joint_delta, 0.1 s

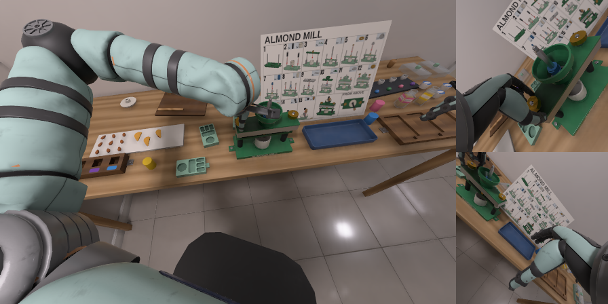R joints 97 109 -67 127 120 -70 43, 443 -294 241, 0 0 -100, 92 39 0, 81, tips 13 -10 103, 20 88 104, 5 89 105. L joints 105 57 -81 125 97 -107 137, 484 94 142, 0 0 -100, -99 -17 0, 25, tips 13 -13 105, 13 -66 105, 5 -36 62. Torso joints 185. Base. Head 17 46. Camera 171 23 470, 51 21 -84, 29 -96 -6

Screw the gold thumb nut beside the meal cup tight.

Rt500500500i500500500m500500500 L536479465481549460601499t500500500i500501500m500500500 B500500500
